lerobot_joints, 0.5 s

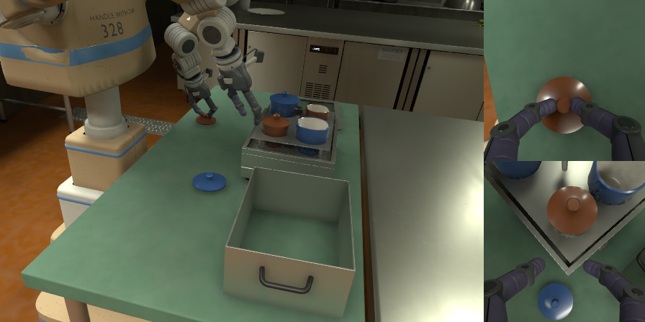R joints 115 17 -121 100 -43 4 -141, 467 -85 981, 28 30 -91, 73 -68 0, 43, tips 0 -30 146, 0 29 146. L joints 98 -12 -135 121 -70 -6 24, 249 220 830, 12 42 -90, 96 -27 0, 13, tips 0 14 145, 0 -15 146. Torso joints 518. Base. Camera 642 -928 1343, -19 85 -50, 97 25 6
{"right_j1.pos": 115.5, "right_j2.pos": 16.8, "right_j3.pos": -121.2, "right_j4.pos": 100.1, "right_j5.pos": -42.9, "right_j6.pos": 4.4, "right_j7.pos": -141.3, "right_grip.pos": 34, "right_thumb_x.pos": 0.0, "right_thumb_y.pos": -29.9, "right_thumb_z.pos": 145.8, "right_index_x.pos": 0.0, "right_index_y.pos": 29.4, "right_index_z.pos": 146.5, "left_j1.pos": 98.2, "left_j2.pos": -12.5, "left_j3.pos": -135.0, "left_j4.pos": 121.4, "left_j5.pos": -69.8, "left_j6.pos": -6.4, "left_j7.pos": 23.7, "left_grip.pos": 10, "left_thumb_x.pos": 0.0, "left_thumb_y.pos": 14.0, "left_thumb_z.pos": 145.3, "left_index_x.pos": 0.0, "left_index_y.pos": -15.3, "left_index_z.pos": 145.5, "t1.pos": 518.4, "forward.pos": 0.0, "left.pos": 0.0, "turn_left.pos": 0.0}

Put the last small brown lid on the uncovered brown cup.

{"right_j1.pos": 105.7, "right_j2.pos": 29.2, "right_j3.pos": -125.8, "right_j4.pos": 130.9, "right_j5.pos": -42.3, "right_j6.pos": -38.9, "right_j7.pos": -121.4, "right_grip.pos": 35, "right_thumb_x.pos": 0.0, "right_thumb_y.pos": -30.0, "right_thumb_z.pos": 145.7, "right_index_x.pos": 0.0, "right_index_y.pos": 30.0, "right_index_z.pos": 146.6, "left_j1.pos": 107.3, "left_j2.pos": -10.8, "left_j3.pos": -128.2, "left_j4.pos": 129.4, "left_j5.pos": -71.8, "left_j6.pos": -0.8, "left_j7.pos": 24.2, "left_grip.pos": 0, "left_thumb_x.pos": 0.0, "left_thumb_y.pos": 2.5, "left_thumb_z.pos": 139.9, "left_index_x.pos": 0.0, "left_index_y.pos": 3.5, "left_index_z.pos": 138.1, "t1.pos": 517.3, "forward.pos": 0.1, "left.pos": 0.1, "turn_left.pos": 0.0}
